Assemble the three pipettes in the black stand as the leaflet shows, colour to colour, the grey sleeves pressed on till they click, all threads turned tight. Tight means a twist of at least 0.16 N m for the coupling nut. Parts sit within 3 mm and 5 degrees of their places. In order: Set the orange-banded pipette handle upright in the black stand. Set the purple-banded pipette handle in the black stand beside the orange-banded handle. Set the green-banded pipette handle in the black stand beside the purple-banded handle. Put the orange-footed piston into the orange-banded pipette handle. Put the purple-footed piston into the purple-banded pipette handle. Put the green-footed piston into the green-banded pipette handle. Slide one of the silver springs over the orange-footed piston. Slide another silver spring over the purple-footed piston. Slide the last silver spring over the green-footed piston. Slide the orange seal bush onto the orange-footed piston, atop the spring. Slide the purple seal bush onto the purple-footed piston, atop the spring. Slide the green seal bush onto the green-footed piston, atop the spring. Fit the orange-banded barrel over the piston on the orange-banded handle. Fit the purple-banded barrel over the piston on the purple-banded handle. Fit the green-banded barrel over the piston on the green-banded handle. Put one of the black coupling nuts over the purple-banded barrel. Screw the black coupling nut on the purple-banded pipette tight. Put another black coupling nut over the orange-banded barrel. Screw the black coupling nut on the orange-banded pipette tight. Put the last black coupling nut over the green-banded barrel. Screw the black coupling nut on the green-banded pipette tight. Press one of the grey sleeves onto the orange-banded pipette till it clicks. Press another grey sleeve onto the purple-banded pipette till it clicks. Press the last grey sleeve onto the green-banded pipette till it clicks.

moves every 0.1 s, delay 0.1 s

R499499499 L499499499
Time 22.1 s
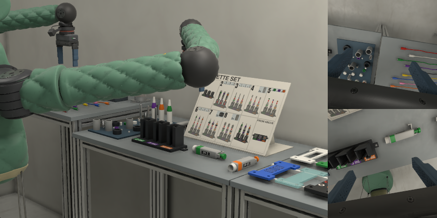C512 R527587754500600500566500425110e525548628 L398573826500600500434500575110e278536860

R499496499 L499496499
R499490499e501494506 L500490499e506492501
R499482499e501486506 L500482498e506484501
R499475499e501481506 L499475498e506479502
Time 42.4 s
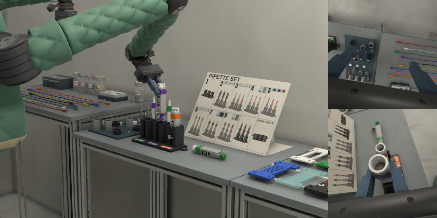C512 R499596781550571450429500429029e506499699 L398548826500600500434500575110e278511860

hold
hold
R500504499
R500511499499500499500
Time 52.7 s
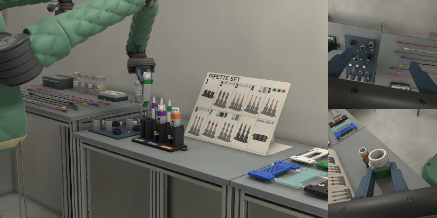C512 R482586797530551420406500465029e480493731 L398548827500600500434500575110e278511860

R503512497489474493500e478506522
R513520488492479494500e490509513
R515518485496488497500
R511512487
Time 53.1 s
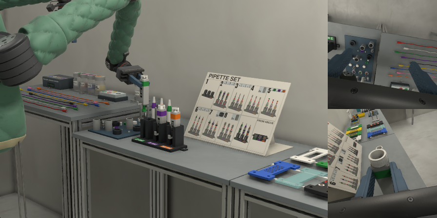C512 R484592797566533432428500430029e470491739 L398548826500600500434500575110e279511860

R505505493
hold
hold
R499498498
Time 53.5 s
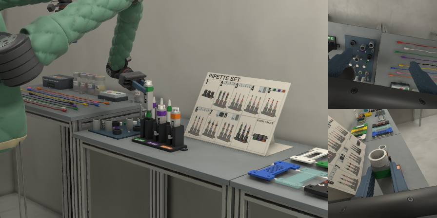C512 R486595795567533433429500429029e471491739 L398548826500600500434500575110e278511860

hold
hold
R501499497
R501499497
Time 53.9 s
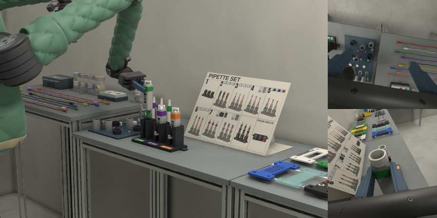C512 R486595794567533433429500429029e471491738 L398548826500600500434500575110e278511860

hold
hold
R499504499
R499510499
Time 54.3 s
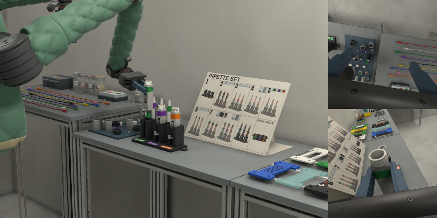C512 R486596794567533433429500429029e471492738 L398548826500600500434500575110e278511860

R500517499
R500522499
R500526498
R500528498
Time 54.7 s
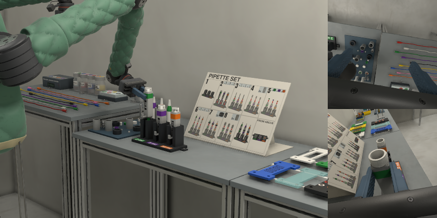C512 R486605794567533433429500429029e472499741 L398548826500600500434500575110e278511860

R500526499
R499523499
R499518498
R500512498500500500517e496515509
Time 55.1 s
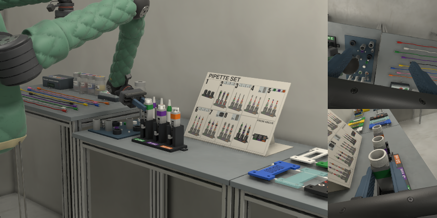C512 R486615794567533433429500429029e472505744 L398548826500600500434500575110e278511860

R500505498e496511508
hold
hold
hold
hold
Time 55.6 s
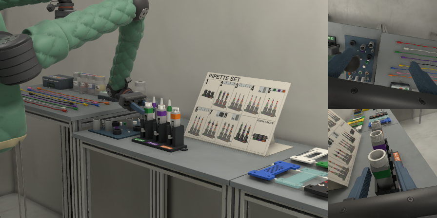C512 R486617794567533433429500429046e472507745 L398548826500600500434500575110e278511860

hold
R500499499
R499498500
hold
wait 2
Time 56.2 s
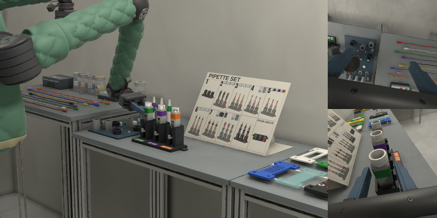C512 R486617795567533433429500429046e472507745 L398548826500600500434500575110e278511860

R500493498 L501491499
R500484498 L504487501500500500460
R500470498 L515495508500500500460
R501458498501500500500 L527509515500500500460
